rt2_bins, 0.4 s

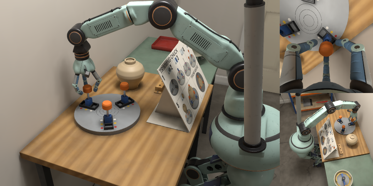R 585 130 119, -3 -2 -100, 98 20 -4, 55, tips 0 -35 146, 30 18 146, -31 17 146. Base. Camera -48 1036 766, 33 -78 -53, -92 -39 0

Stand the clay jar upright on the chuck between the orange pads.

0 127 125 146 128 128 128 125 128 120 128 134 131 128 123 131 128 128 128 128
